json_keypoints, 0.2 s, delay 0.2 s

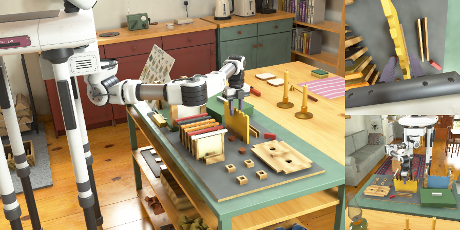R 792 65 123, -1 1 -100, 99 14 -1, 32. Base. Camera 236 -1453 807, 16 91 -39, 98 -21 -7
{"arm": {"points": [793.1, 63.7, 243.3, 766.5, 61.2, 123.5, 818.2, 68.6, 123.2]}, "base": [0.0, 0.0, 0.000]}

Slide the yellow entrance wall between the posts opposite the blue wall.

{"arm": {"points": [793.0, 63.8, 235.3, 782.3, 63.5, 115.4, 802.4, 66.3, 115.3]}, "base": [-0.1, -0.1, 0.000]}
